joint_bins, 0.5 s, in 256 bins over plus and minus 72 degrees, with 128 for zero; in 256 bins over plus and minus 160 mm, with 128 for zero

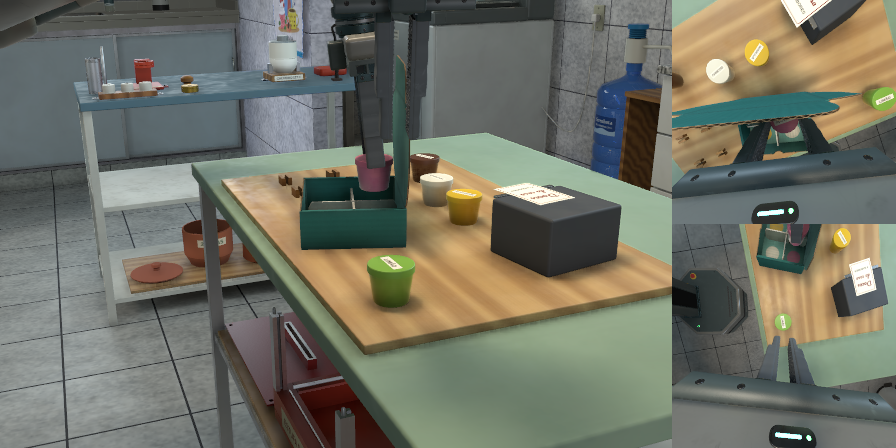R joints 111 44 -95 97 -69 87 -27, 616 -215 225, 3 19 -98, 99 -16 0, 16. L joints 110 19 -109 90 104 -76 59, 656 53 131, 10 -1 -99, -15 -99 0, 52. Torso joints 616. Base. Camera 403 -947 377, 18 93 -32, 98 -20 -2

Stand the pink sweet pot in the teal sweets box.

128 128 128 128 128 128 128 31 127 127 128 127 128 127 127 100 128 128 128 128
